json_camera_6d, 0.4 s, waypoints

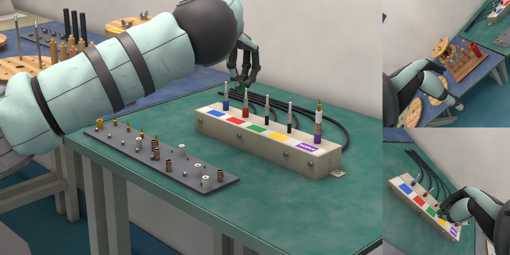R 97 -88 1236, 1 93 37, 75 -26 61, 6, tips 12 30 104, 20 49 106, 5 49 105. L -513 -296 1422, 2 93 38, -75 26 -61, 81, tips 13 10 103, 18 -89 104, 3 -90 105. Base. Camera 544, -2 -93 -38
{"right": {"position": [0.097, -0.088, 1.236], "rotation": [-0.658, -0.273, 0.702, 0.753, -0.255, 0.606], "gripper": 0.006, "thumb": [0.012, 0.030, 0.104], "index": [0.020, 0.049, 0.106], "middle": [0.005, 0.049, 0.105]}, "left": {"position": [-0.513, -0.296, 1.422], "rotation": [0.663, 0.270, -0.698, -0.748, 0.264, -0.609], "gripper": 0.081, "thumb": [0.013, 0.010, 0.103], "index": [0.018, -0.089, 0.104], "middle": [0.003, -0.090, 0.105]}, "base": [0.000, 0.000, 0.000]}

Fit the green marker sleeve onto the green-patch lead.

{"right": {"position": [0.151, -0.100, 1.271], "rotation": [-0.657, -0.271, 0.703, 0.753, -0.265, 0.602], "gripper": 0.000, "thumb": [0.014, 0.038, 0.102], "index": [0.020, 0.046, 0.104], "middle": [0.005, 0.046, 0.103]}, "left": {"position": [-0.513, -0.296, 1.422], "rotation": [0.663, 0.269, -0.699, -0.748, 0.264, -0.609], "gripper": 0.081, "thumb": [0.013, 0.010, 0.103], "index": [0.018, -0.089, 0.104], "middle": [0.003, -0.090, 0.105]}, "base": [0.000, 0.000, 0.000]}
